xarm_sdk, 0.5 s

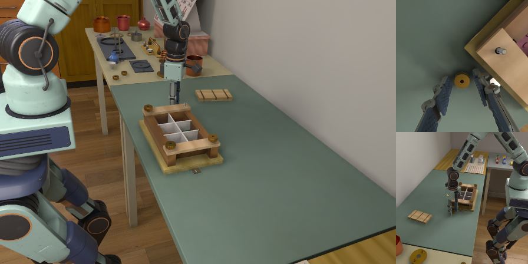R 454 188 26, 0 0 -100, -50 -86 0, 43. Base. Camera 98 -815 564, 36 78 -51, 92 -38 6
arm.set_servo_cartesian([453.9, 187.6, 25.7, 180.0, 0.0, -30.2])
arm.set_gripper_position(265)
base.move(0.0, 0.0, 0.0)

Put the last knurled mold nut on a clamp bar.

arm.set_servo_cartesian([453.7, 187.6, 25.9, 180.0, 0.0, -30.2])
arm.set_gripper_position(19)
base.move(0.1, 0.0, 0.0)
